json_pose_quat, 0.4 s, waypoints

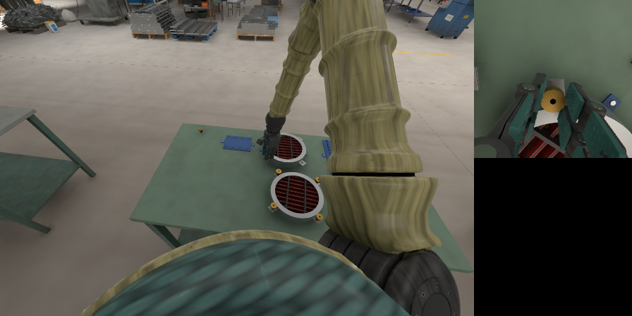R 631 -448 74, 0 1 -100, 98 -19 0, 25. Base. Camera 122 -33 778, 60 -27 -76, -41 -91 0
{"arm": {"position": [0.631, -0.448, 0.074], "rotation": [0.001, -0.770, -0.638, -0.004], "gripper": 0.025}, "base": [0.000, 0.000, 0.000]}

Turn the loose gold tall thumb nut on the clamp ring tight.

{"arm": {"position": [0.630, -0.447, 0.074], "rotation": [0.001, -0.969, -0.248, 0.004], "gripper": 0.021}}
